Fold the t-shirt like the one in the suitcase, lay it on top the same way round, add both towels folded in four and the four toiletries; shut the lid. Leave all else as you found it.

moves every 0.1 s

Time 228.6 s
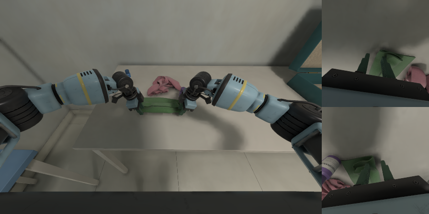C550 R527619341475596508500508400032e599563286 L474619343524597507498493600034e404551287 E500549

R500512501 L500511501
R500506500 L501506500
R500502500 L500502500
hold
hold
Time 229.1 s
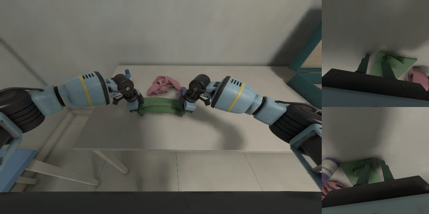C550 R527622341475596508500508400032e599564286 L474621343524597508498492600034e405553287 E500549

hold
R500501500 L500501500
R500502500
R500503500 L500502500
R500503500
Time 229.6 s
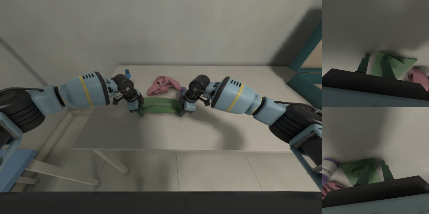C550 R527622341475596508500508400032e599564286 L474621343524597508498492600034e405553288 E500549

R500503500 L500502500
R500502500500500500495 L500502500500500500494
R500502501
L500502501
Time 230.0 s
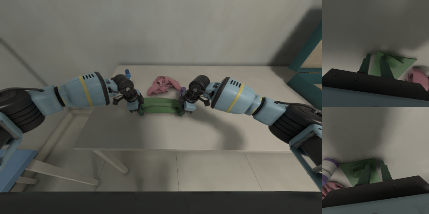C550 R527623341475596508500509400027e599565286 L474621344525597508498492600028e405553288 E500549

hold
R500503500500500500496 L500502500499500500496
R500503501
R500502501499500500495 L500502501500500500495
